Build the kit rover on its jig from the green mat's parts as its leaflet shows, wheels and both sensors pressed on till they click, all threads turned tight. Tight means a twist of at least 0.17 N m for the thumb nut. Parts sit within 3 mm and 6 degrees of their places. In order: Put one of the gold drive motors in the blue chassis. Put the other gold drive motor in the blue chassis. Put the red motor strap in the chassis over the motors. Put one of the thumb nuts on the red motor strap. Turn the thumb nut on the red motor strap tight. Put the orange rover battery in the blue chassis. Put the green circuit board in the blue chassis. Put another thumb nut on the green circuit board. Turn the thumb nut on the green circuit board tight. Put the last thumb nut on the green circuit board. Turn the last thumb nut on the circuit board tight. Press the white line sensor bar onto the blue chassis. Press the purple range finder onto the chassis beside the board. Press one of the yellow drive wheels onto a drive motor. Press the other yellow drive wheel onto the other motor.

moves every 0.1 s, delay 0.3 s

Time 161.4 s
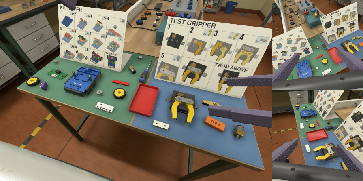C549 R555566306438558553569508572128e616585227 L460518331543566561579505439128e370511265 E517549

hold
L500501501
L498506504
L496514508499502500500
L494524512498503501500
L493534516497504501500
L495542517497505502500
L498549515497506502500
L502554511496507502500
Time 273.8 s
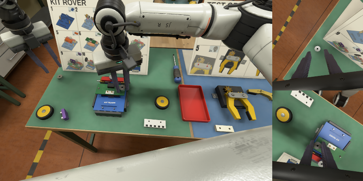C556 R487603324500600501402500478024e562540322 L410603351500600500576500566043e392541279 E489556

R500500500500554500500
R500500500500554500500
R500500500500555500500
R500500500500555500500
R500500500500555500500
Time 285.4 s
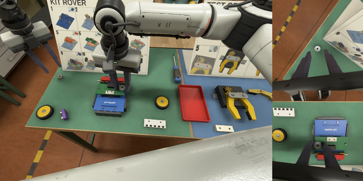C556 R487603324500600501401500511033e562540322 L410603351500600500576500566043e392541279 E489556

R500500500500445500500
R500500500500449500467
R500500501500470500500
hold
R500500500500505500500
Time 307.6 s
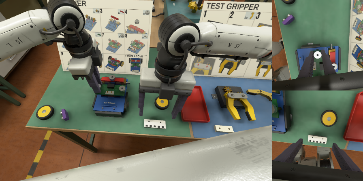C556 R519604298498599483600500490098e594549313 L464603325500600500502500600024e401546285 E489556

L500500500500554500500
L500500500500555500500
L500500500500555500500
L500500500501554500500
L500500500501554500500
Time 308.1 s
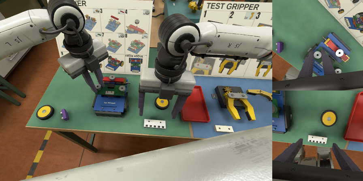C556 R519604298498599483600500490098e594549313 L464603325500600500576500565024e401544285 E489556

L500500500500555500500
L500500500500555500500
L500500500500555500500
L500500500500554500500
L500500500500554500500
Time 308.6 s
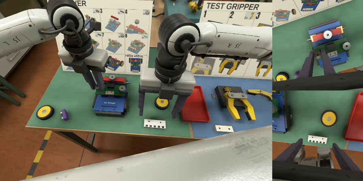C556 R519604298498599483600500490098e594549313 L464603325500600500594500467024e400543285 E489556

L500500500500555500500e501495501
L501500500500555500500
L501500500500554500500
L501500500500555500500
L500500500500555500500
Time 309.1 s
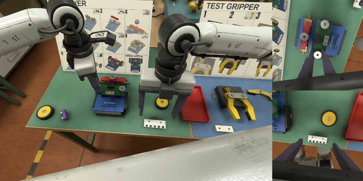C556 R519604298498599483600500490098e594549313 L464603325500600500519500402024e400542285 E489556

L500500500500554500500
L500500500500554500500
L500500500500555500500
L500500500500555500500
L500500500500555500500
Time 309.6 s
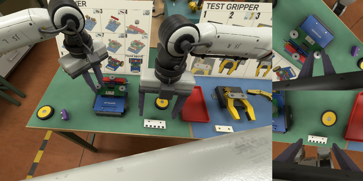C556 R519604298498599483600500490098e594549313 L464604325500600499425500434024e400541285 E489556

L500500500500555500500
L500500500500554500500
L500500500500550500500
L500500500500531500500
L500500500500511500500
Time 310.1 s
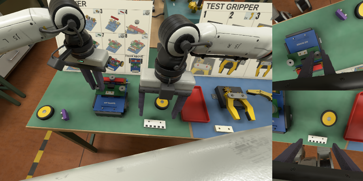C556 R519604298498599483600500490098e594549313 L464604325500600500405500533024e401540285 E489556

hold
hold
L500500500500499500510
L500500500500498500509
L500500500500494500500
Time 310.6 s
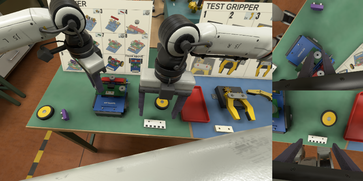C556 R519604298498599483600500490098e594549313 L464604325499600500432500573024e401540285 E489556

L500500500500486500500
L500500500500469500500
L500500500500453500500
L500500500500447499500
L500500500500446499500
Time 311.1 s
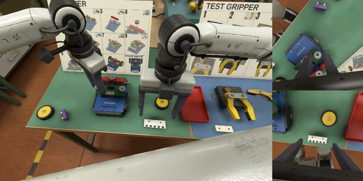C556 R519604298498599483600500490098e594549313 L464604325499600500424500565033e401540285 E489556

L500500500500446500500
L500500500500445500500e500499500
L500500500500445500500
L500500499500446500500
L500500499500446500500
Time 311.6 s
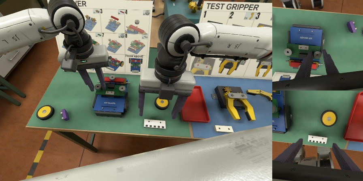C556 R519604298498599483600500490098e594549313 L464604325500600500403500474033e400541285 E489556

L500500500500445500500
L500500501500445499500
L500500501500446499500
L500500500500446500500
L500500500500445500500e501498501
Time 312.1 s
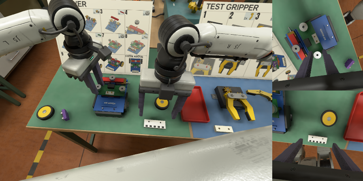C556 R519604298498599483600500490098e594549313 L464604325500600500475500403033e400542285 E489556

L500500500500445500500
L500500500500446500500
L500500500500446500500
L500500500500446500500
L500500500500445500500
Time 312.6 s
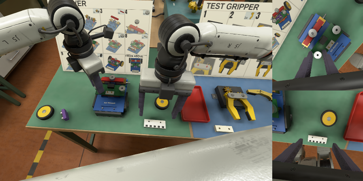C556 R519604298498599483600500490098e594549313 L464603325500600500571500430033e400542285 E489556

L500500500500445500500
L500500500500446500500
L500500500500446500500
L500500500500445500500
L500500500500445500500
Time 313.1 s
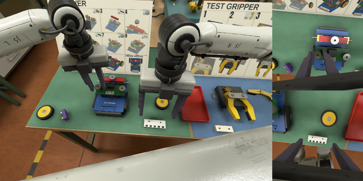C556 R519604298498599483600500490098e594549313 L464603325500600500597500526033e400543285 E489556

L500500500500446500500
L500500500500450500467
L500500500500469500500
L500500500500491500500
L500500500499505500500
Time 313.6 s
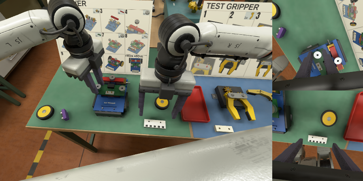C556 R519604298498599483600500490098e594549313 L464603325500600500536500593033e401545285 E489556

L500500500499515500500
L500500500500532500500
L500500500501547500500
L500500500500553500500
L500500500500555500500
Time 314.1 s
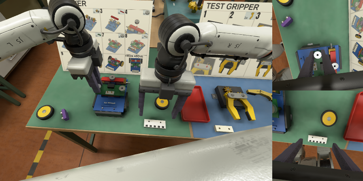C556 R519604298498599483600500490098e594549313 L464603325500600500510500600024e401545285 E489556

L500500500500555500500
L500500500500554500500
L500500500500554500500
L500500500500555500500
L500500500500555500500
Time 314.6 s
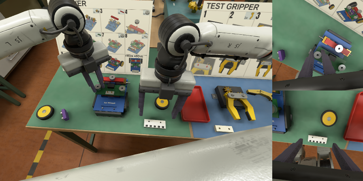C556 R519604298498599483600500490098e594549313 L464603325500600500588500547023e401544285 E489556

L500500500500554500500
L500500500500554500500
L500500500500555500500
L500500500500555500500
L500500500500555500500
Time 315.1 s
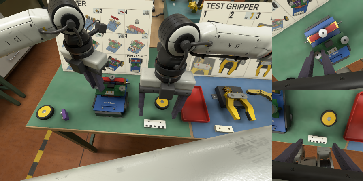C556 R519604298498599483600500490098e594549313 L464603325500600500585500448023e400543285 E489556

L500500500500554500500
L500500500500554500500
L500500500500555500500
L500500500500555500500
L500500500500554500500
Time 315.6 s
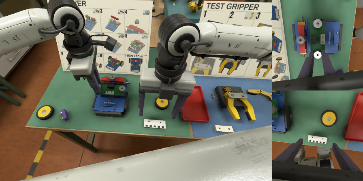C556 R519604298498599483600500490098e594549313 L464603325500600500497500400023e400542285 E489556

L500500500500554500500
L500500500500555500500
L500500500500555500500
L500500500500555500500
L500500500500555500500
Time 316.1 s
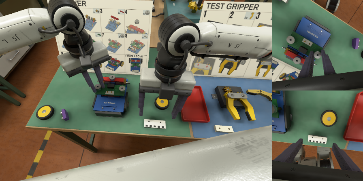C556 R519604298498599483600500490098e594549313 L464603325500600500412500452023e400541285 E489556

L500500500500554500500
L500500500500550500500
L500500500500532500500
hold
hold
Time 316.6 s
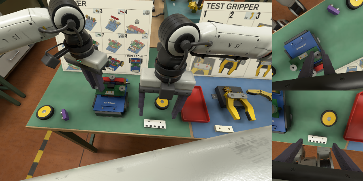C556 R519604298498599483600500490098e594549313 L464603325500600500415500552023e400540285 E489556

hold
L500500500500499500510
L500500500500498500500
L500500500500493500500
L500500500500485500500e498496499
L500500500500470500500
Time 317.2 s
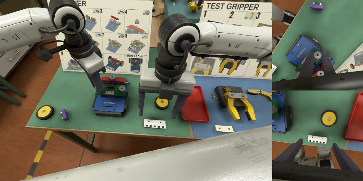C556 R519604298498599483600500490098e594549313 L464603325500600500432500573023e400540285 E489556

L500500500500457500500
L500500500500451500500
L500500500500450500500
L500500500500449500500
L500500500500449500500
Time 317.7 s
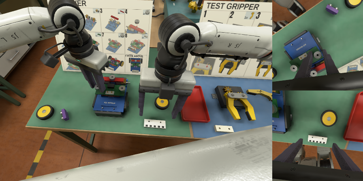C556 R519603298498599483600500490098e594549313 L464603325500600500407500537033e400539285 E489556

L500500500500450500500
L500500500500450500500
L500500500500449500500
L500500500500449499500
L500500500500449499500
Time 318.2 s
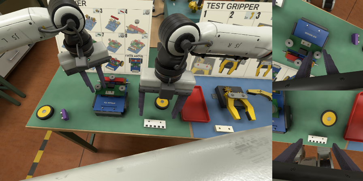C556 R519603298498599483600500490098e594549313 L464603325500600500417500445033e400540285 E489556

L500500500500450500500
L500500500500450500500
L501500500500449500500
L500500500500449500500
L500500500500450500500
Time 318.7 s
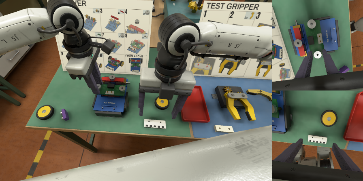C556 R519603298498599483600500490098e594549313 L464603325500600500499500400033e400541285 E489556

L500500500500450500500
L500500500500449500500
L500500500500449500500
L500500500500450500500
L500499500500450500500
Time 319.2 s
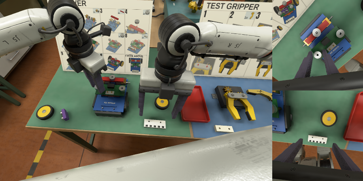C556 R519603298498599483600500490098e594549313 L464603325500600500582500442033e400542285 E489556

L500500500500449500500
L500500500500449500500
L500500500500450500500e500499500
L500500500500450500500
L500500500500449500500
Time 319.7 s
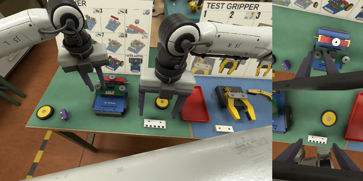C556 R519603298498599483600500490098e594549313 L464603325500600500594500535033e401544285 E489556

L500500500499449500500
L500500500499453500467
L500500500500471500500
L500500500500492500500
L500500500500506500500
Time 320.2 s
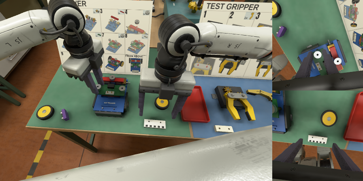C556 R519604298498599483600500490098e594549313 L464603325500600500524500597033e401545285 E489556

L500500500500515500500
L500500500500532500500
L500500500500547500500
L500500500500553500500
L500500500500554500500
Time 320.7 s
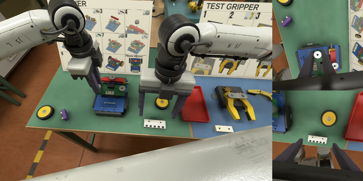C556 R519604298498599483600500490098e594549313 L464603325500600500510500600024e401545285 E489556

L500500500500555500500
L500500500500555500500
L500500500500554500500
L500500500500554500500
L500500500500555500500
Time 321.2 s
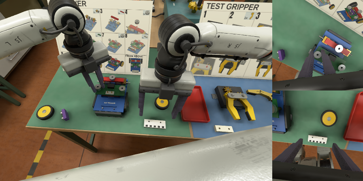C556 R519604298498599483600500490098e594549313 L464603325500600500588500547024e401544285 E489556

L500500500500555500500
L500500500500555500500
L500500500500554500500
L500500500500554500500
L500500500500555500500
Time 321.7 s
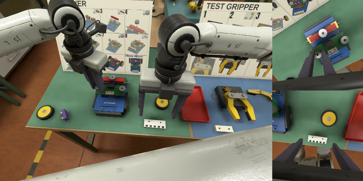C556 R519604298498599483600500490098e594549313 L464603325500600500585500448024e401543285 E489556

L501500500500555500500
L501500500500554500500
L501500500500554499500
L500500500500555500500
L500500500500555500500
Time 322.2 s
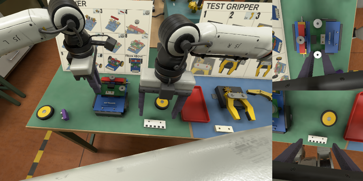C556 R519604298498599483600500490098e594549313 L464603325500600500497500400024e400542285 E489556

L500500500500555500500
L500500500500555500500
L500500500500554500500
L500500499500554500500
L500500499500555500500
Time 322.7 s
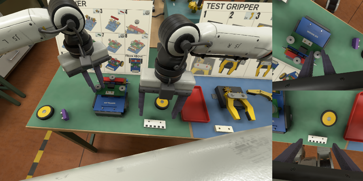C556 R519604298498599483600500490098e594549313 L464603325500600500418500443024e400541285 E489556

L500500500500555500500
L500500500500551500500
L500500500500531500500
L500500500500510500500
hold
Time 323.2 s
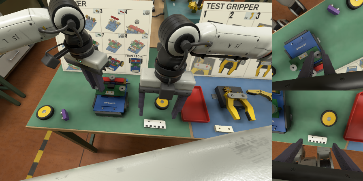C556 R519604298498599483600500490098e594549313 L464604325500600500415500552024e400540285 E489556

L500500500500500500500
L500500500500500500510
hold
L500500500500498500500
L500500500500493500500
L500500500500486500500
L499500500500469500500
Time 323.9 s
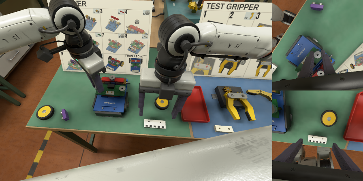C556 R519604298498599483600500490098e594549313 L464604325500600500432500573024e400540285 E489556

L499500500500453500500e498497499
L500500500500447500500
L501499500500446500500
L501500500500446500500
L500500500500445500500
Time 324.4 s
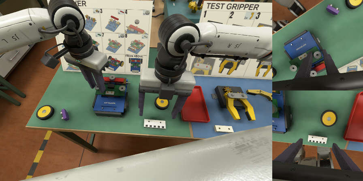C556 R519604298498599483600500490098e594549313 L463603325500600500406500535034e400539285 E489556

L500500500500445500500
L500500500500446499500
L500500500500446499500
L499500500500445500500
L500500500500445500500
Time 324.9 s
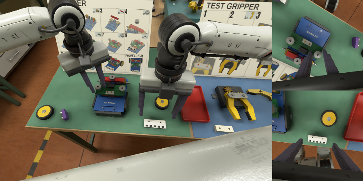C556 R519603298498599483600500490098e594549313 L464603325500600500423500437034e400540285 E489556

L501500500500446500500
L500500500500446500500
L500500500500445500500
L500500500500445500500
L500500500500446500500
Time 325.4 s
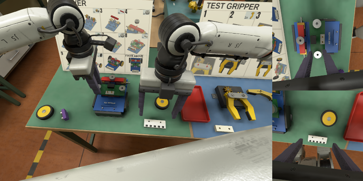C556 R519603298498599483600500490098e594549313 L464603325500600500516500401034e400541285 E489556

L500500500500446500500
L500500500500446500500
L500500500500445500500
L500500500500445500500
L500500500500446500500
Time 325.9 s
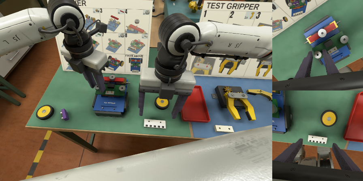C556 R519603298498599483600500490098e594549313 L464603325500600500593500464034e401542285 E489556

L500500500500446500500
L500500500500445500500
L500500500500449500466
L500500500500469500500
L500500500500492500500
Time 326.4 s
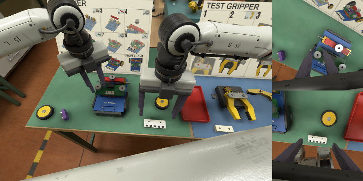C556 R519603298498599483600500490098e594549313 L464603325500600500578500562034e401544285 E489556

L500500500500506500500
L500500500500515500500
L500500500500531500500
L500500500500546500500
L500500500500552500500e499493500
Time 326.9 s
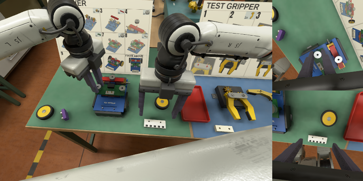C556 R519603298498599483600500490098e594549313 L464603325500600500544500590024e401545285 E489556

L500500500500553500500
L500500500500553500500
L500500500501553500500
L500500500501553500500
L500500500500554500500
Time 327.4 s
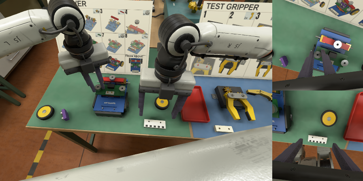C556 R519604298498599483600501490098e594549313 L464604325500600500596500529024e400543285 E489556

L500500500500554500500
L500500500500553500500
L500500500500553500500
L500500500500553500500
L500500500500553500500
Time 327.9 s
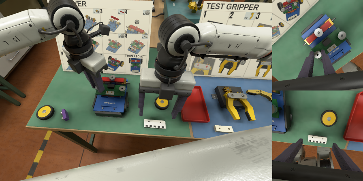C556 R519604298498599483600500490098e594549313 L464604325500600500581500441024e400542285 E489556

L500500500500554500500
L500500500500554500500
L500500500500553500500
L500500500501554500500
L500500500500554500500
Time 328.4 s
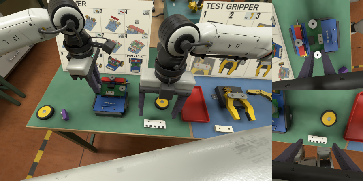C556 R519604298498599483600500490098e594549313 L464604325500600500482500402024e400541285 E489556

L500500500500554500500
L500500500500554500500
L500500500500554500500
L500500500500554500500
L500500500501555500500
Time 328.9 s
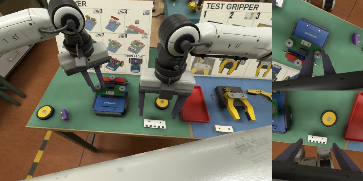C556 R519604298498599483600500490098e594549313 L464604325500600500407500463024e400541285 E489556

L500500500501551500500
L500500500500531500500
hold
L500500500500503500500
hold
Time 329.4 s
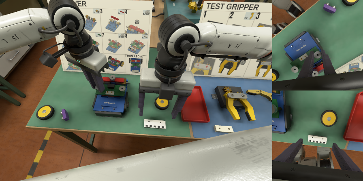C556 R519604298498599483600500490098e594549313 L464604325500600500419500558024e400540285 E489556

hold
L500500500500507500500
L500500500500512500500
L500500500500509500500
hold
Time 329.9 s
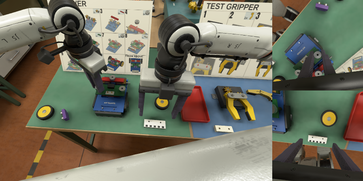C556 R519604298498599483600500490098e594549313 L464604325500600500424500566024e400540285 E489556

hold
R500511499500499499500
R499523498
R499528496499499500500
R499528496
